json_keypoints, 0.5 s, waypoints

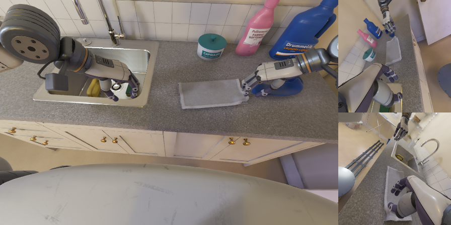R 442 -278 112, 0 6 -100, 18 98 6, 26, tips 15 28 124, 23 69 125, 7 69 125, -10 40 66, -21 40 59. L 361 169 155, -2 5 -100, -47 88 5, 36, tips 15 -21 125, 24 -72 125, 6 -73 125, -10 -40 66, -21 -39 60. Base. Head 5 59. Camera 117 5 481, 51 4 -86, 8 -100 0
{"right": {"points": [442.2, -285.2, 231.4, 437.6, -300.2, 110.2, 445.9, -255.0, 113.0], "thumb": [15.2, 28.2, 123.7], "index": [23.3, 69.3, 125.1], "middle": [6.6, 69.1, 124.7], "ring": [-9.7, 40.0, 65.5], "little": [-21.2, 39.5, 58.8]}, "left": {"points": [363.4, 163.6, 275.1, 347.7, 194.2, 156.7, 374.4, 144.6, 153.8], "thumb": [15.1, -21.2, 124.6], "index": [23.7, -72.5, 125.4], "middle": [6.4, -72.8, 125.2], "ring": [-9.8, -40.1, 65.8], "little": [-21.5, -39.0, 59.5]}, "base": [0.0, 0.0, 0.000], "head": [0.079, 1.036]}

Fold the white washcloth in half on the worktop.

{"right": {"points": [505.0, -318.0, 173.4, 505.0, -326.1, 51.1, 503.3, -276.9, 57.9], "thumb": [15.2, 24.2, 124.6], "index": [23.5, 68.9, 125.1], "middle": [6.6, 69.4, 125.5], "ring": [-9.8, 40.0, 66.3], "little": [-21.0, 38.5, 59.6]}, "left": {"points": [363.7, 164.1, 275.0, 347.9, 194.6, 156.7, 374.6, 145.1, 153.8], "thumb": [15.2, -21.1, 124.6], "ring": [-9.8, -40.1, 65.9], "little": [-20.8, -38.8, 59.2]}}
